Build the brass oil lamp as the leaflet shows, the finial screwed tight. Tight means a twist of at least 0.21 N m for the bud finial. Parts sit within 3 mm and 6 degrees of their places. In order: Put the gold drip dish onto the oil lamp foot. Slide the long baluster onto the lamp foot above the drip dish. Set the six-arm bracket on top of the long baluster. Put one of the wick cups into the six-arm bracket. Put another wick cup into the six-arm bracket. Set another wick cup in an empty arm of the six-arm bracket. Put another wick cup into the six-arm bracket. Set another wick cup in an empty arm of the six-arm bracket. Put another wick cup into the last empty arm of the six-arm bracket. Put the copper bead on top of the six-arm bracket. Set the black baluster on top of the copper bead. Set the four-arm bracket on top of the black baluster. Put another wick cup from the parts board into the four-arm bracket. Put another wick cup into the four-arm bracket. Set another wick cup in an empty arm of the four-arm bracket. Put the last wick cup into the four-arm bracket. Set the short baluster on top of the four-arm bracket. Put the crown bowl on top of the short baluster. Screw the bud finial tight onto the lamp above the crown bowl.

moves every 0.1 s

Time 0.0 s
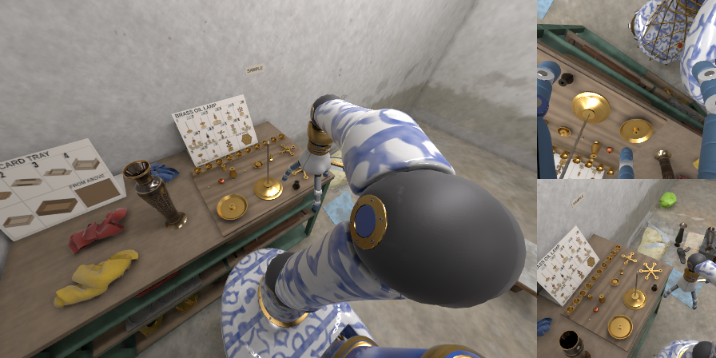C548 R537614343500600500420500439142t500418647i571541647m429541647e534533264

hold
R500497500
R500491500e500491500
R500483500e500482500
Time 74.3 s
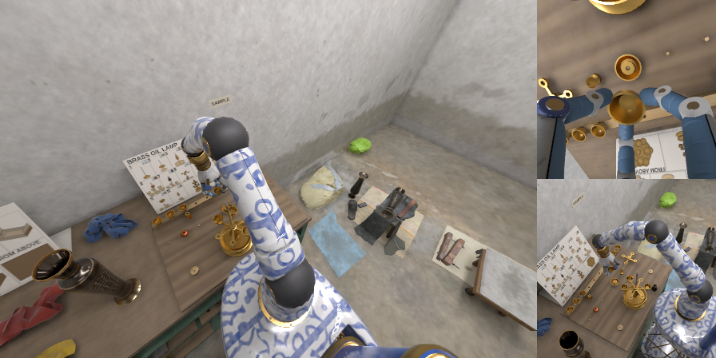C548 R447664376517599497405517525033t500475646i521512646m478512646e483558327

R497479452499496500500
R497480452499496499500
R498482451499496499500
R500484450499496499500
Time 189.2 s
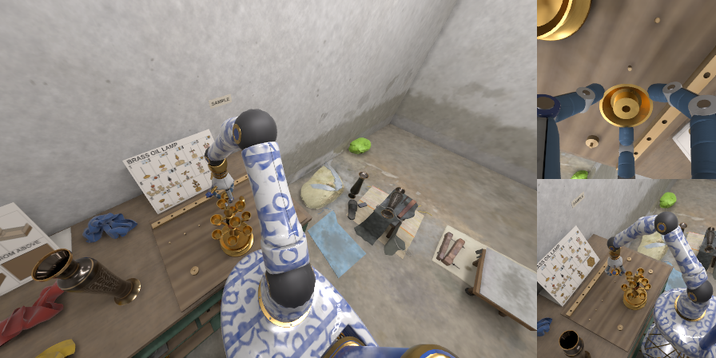C548 R456672377500600500442500581053t500465646i530517646m470517646e499556333

R513449500499501500500
R513450491499502500500
R513452483500504500500
R512454475500506499500
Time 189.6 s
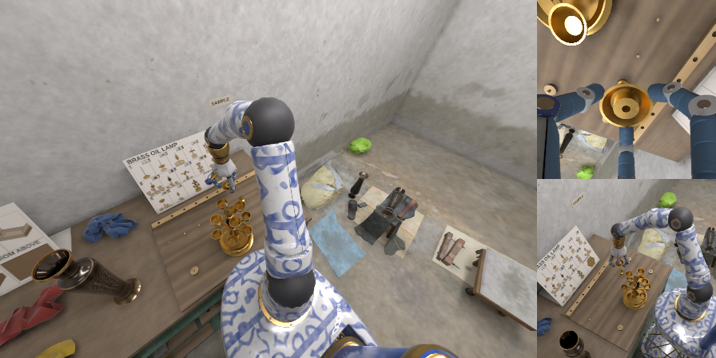C548 R461650374499600500444499583053t500465646i530517646m470517646e506544320

R511457470499507499500
R510459467499507500500
R510461465499507500500
R510462463499506499500
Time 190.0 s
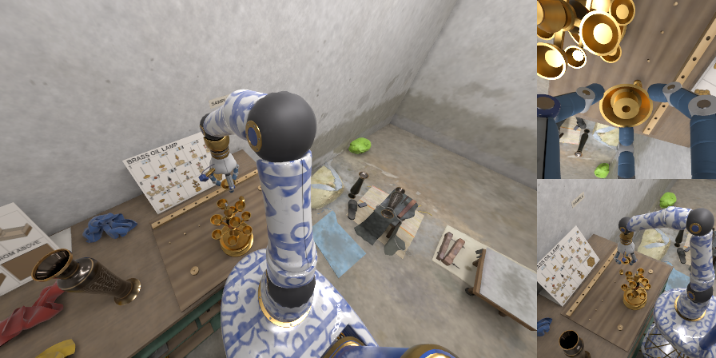C548 R466632360499600501453499588053t500465646i530517646m470517646e510534300

R509464461499504499500
R508466460498503500500
R508468460
R506475466
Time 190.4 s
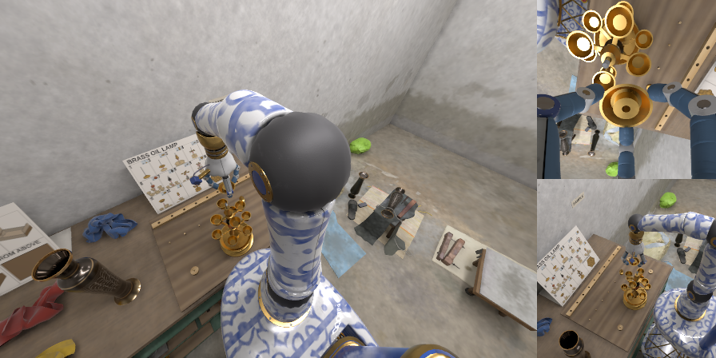C548 R470617343499600500457500590053t500465646i530517646m470517646e513530278

R504483474
R503492486499500499500
hold
hold
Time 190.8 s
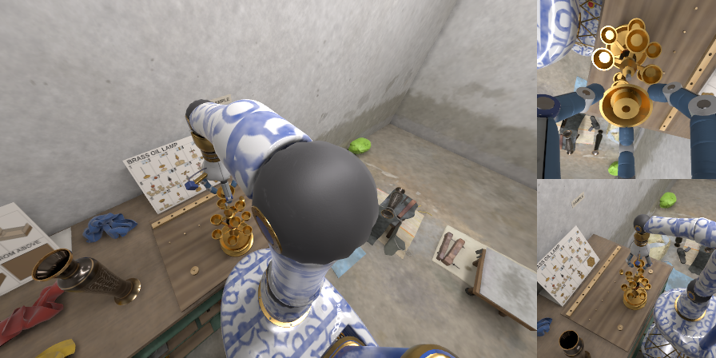C548 R471613336500600500457500590053t500465646i530517646m470517646e514530270

hold
R496507497
R493516494
R494518495
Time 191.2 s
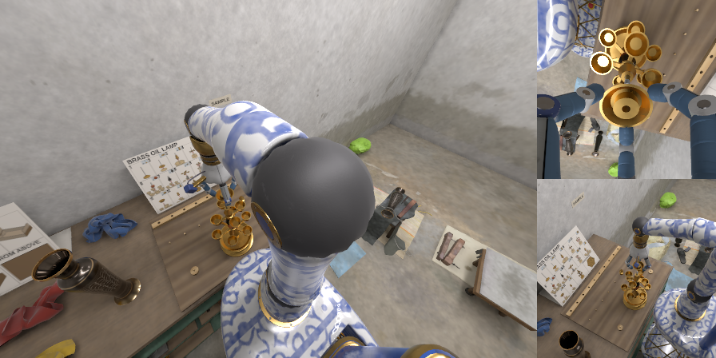C548 R469617335500600499457501590053t500465646i530517646m470517646e514530271

R497515498
R499512499
R500511500
R500510500
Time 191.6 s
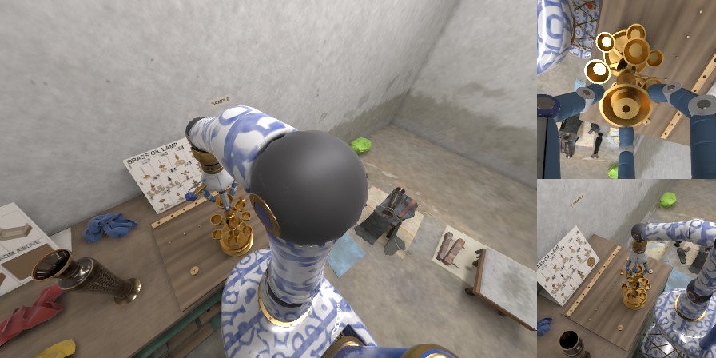C548 R469623334500600499457501590053t500465646i530517646m470517646e513530273

R500509500
R500505500
hold
hold
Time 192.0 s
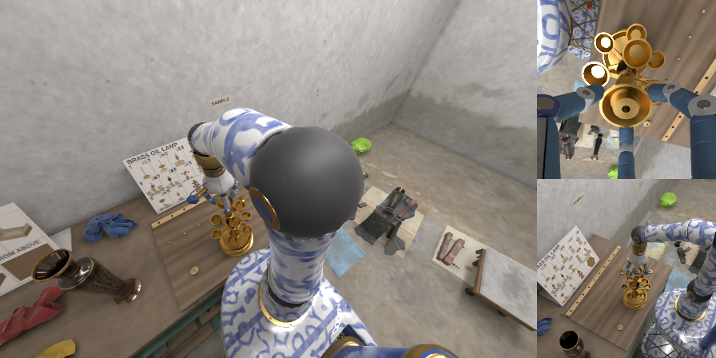C548 R469625334500600499457501590053t500465646i530517646m470517646e513530274

R500505500
R500511500501500501500
R500512500
R500509500i497497499
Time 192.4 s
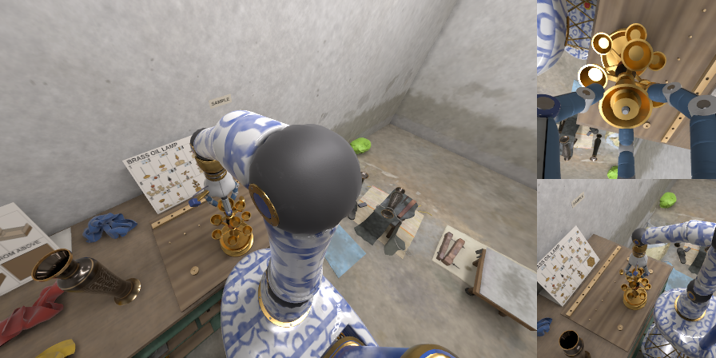C548 R468629334499600500457500590053t500465646i529517646m470517646e513530276

hold
hold
R500499500
hold
R500500500i498498500m502498500
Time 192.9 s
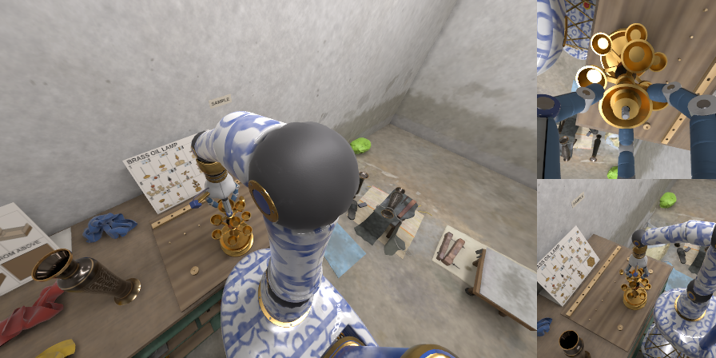C548 R469631334499600500457500590052t500465646i529517646m470517646e513530276

Rt500501500i499499500m501500500
Rt500499500i501500500m499500500
Rt500498500i501501500m499501500
Rt500498500i502501500m498501500
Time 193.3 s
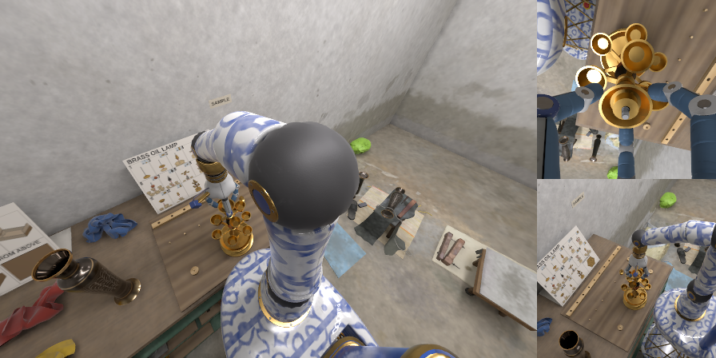C548 R468631334499600500457500590055t500464646i530517646m469517646e513530276

Rt500497500i502501500m498501500
Rt500497500i503502500m497502500
hold
Ri503502500m498501500
Rt500499500m498501500
R500498500
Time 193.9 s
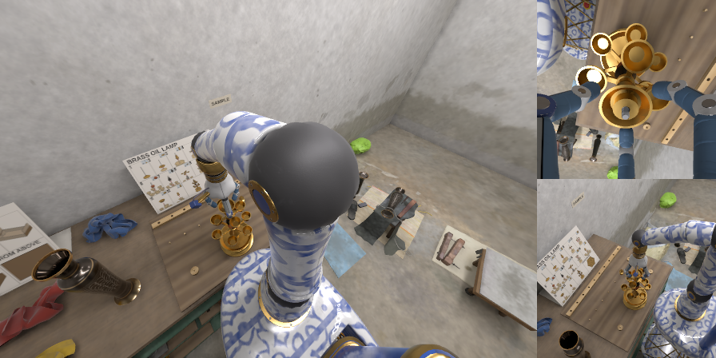C548 R468631334499600500457500590063t500460646i534519647m466519646e513530276

R500490500
R501481502
R503477510
R506479520t500502500i498499500m502499500
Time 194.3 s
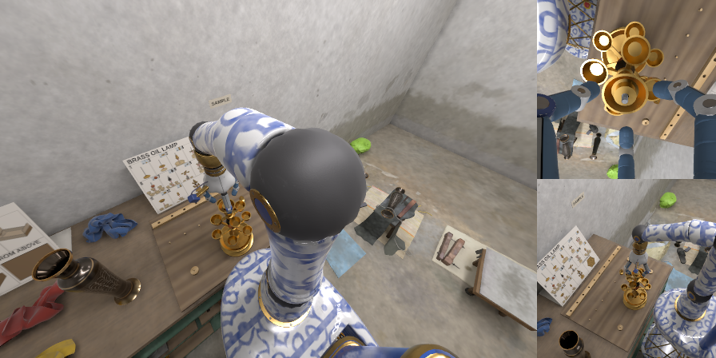C548 R469624336499600500457499590065t500460646i535520647m465520646e513530274

R508492533499498499500t500508500i493496500m507496500
R509507542500496499500t500511500i490494500m510494500
R507521544500494500500t500511500i490494500m510494500
R505530541500492500500t500502499i496498499m504498499e500508549
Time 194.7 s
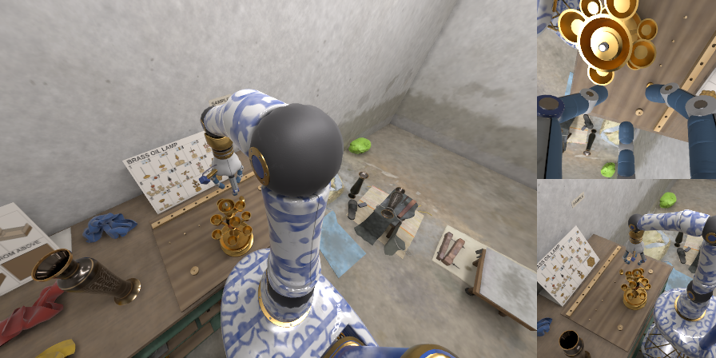C548 R472624350500600500453500588047t500469646i528516647m472516647e512531288

R502536538501490500500t500506498i492496497m508496497
R501540536501489500500t500500501i500501500m500501500
R499542532501488500500t500502500i497498500m503498500
R497543530501488501500t500504499i494496499m506497499
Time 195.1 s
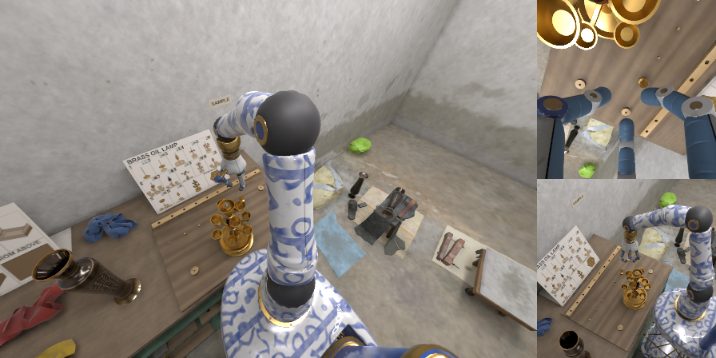C548 R473642368500600498439502579037t500473646i523513646m477513646e512538310

R496545529501488501500t500499500i501500501m499501501
R496546528502488500500t500502500i498499500m502499500
R495546526502488500500t500499501i503502501m497501501
R494546523501489500500t500500501
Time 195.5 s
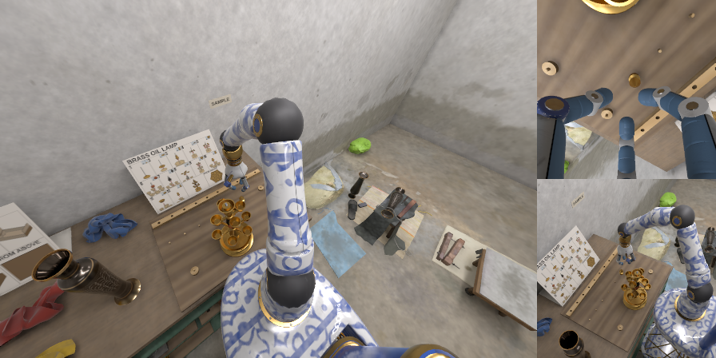C548 R471662380501600499426501567032t500475646i520512646m479512646e510549328

R494547520501490501500m498501501
R494548517501491501500
R496540511501494500500
R497530506
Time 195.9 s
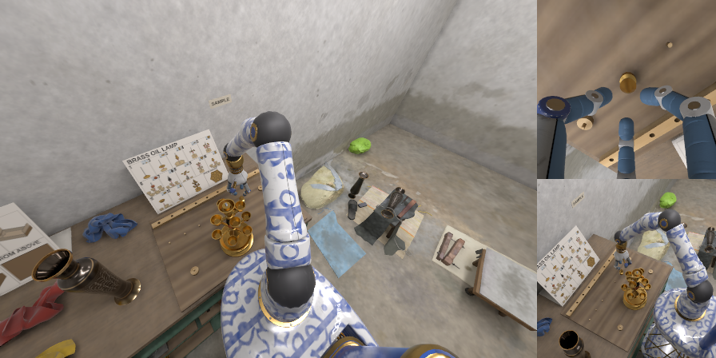C548 R469681387501600498418502557036t500474647i522513646m477513647e506563340

R498516502
R500506500
hold
hold
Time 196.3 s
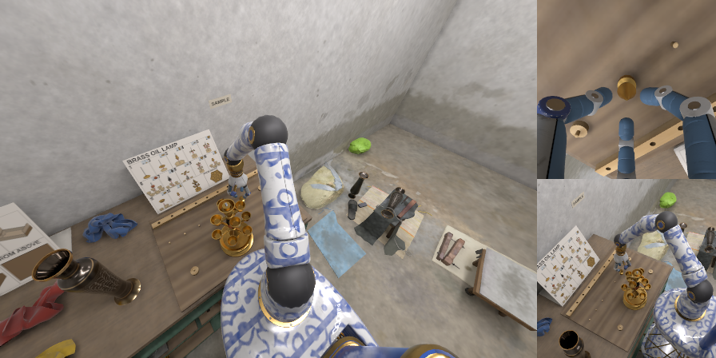C548 R469686388501600499418501557036t500474647i522513646m477513647e505565342

R499509500
R499520500
R500524500
R500523500
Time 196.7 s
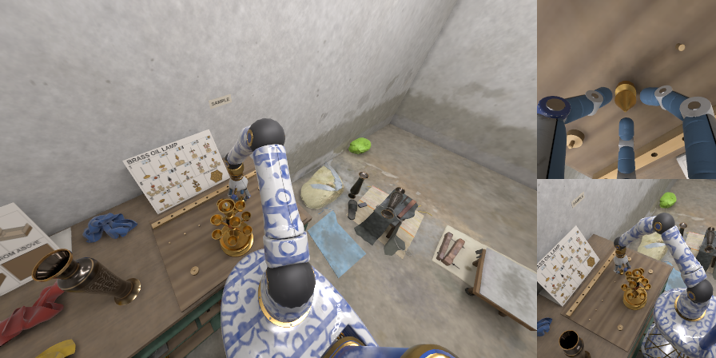C548 R469692388501600499418501557036t500474647i522513646m477513647e503569345

R501520499
R500515500
R500508500
hold
